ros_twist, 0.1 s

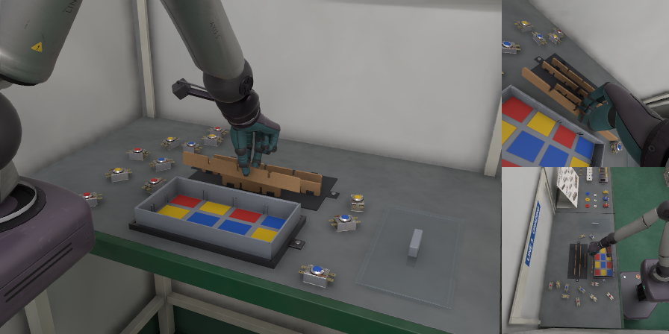R 474 -188 88, 1 0 -100, 100 -2 1, 0, tips 16 40 124, 24 55 125, 6 54 126, -10 43 57, -22 41 51. Camera -325 -510 501, 84 33 -43, 37 -93 0

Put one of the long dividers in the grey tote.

twist: {linear: {x: -0.136, y: 0.006, z: -0.038}, angular: {x: 0.00, y: 0.00, z: 0.00}}
gripper: {position: 0.000}
thumb: {thumb_x: 0.000, thumb_y: 0.000, thumb_z: 0.000}
index: {index_x: 0.000, index_y: 0.000, index_z: 0.000}
middle: {middle_x: 0.000, middle_y: 0.000, middle_z: 0.000}
ring: {ring_x: 0.000, ring_y: 0.000, ring_z: 0.000}
little: {little_x: 0.000, little_y: 0.000, little_z: 0.000}
